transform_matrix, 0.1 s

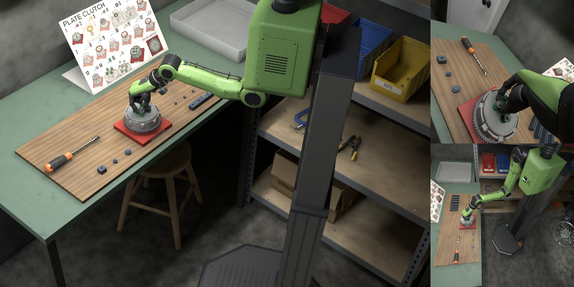R 511 -167 972, 0 -4 -100, 100 2 0, 0, tips 3 38 125, 25 57 125, 7 45 76, -10 41 68. Base. Camera -66 1321 2317, 15 -71 -69, -97 -24 4
matrix: -0.022 1.000 0.002 0.511 0.999 0.022 -0.037 -0.167 -0.037 0.001 -0.999 0.972; gripper: 0.000; thumb: 0.003 0.038 0.125; index: 0.025 0.057 0.125; middle: 0.007 0.045 0.076; ring: -0.010 0.041 0.068
base: 0.000 0.000 0.000

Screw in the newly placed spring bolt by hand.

matrix: -0.022 1.000 0.001 0.511 0.999 0.022 -0.038 -0.166 -0.038 0.001 -0.999 0.972; thumb: 0.010 0.039 0.124; index: 0.021 0.056 0.124
